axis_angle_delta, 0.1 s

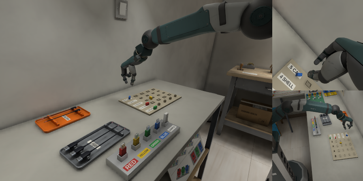R -5 -750 103, -10 0 -99, 4 -100 0, 10, tips 15 29 125, 15 65 126, 6 43 75. Base. Camera 543 -266 328, -73 -58 -35, -64 77 5

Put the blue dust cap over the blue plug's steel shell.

position: -0.4 0.0 -2.5; gripper: 1.0; thumb: 0.0 0.0 0.0; index: 0.0 0.0 0.0; middle: 0.0 0.0 0.0
base: 0.0 0.0 0.0
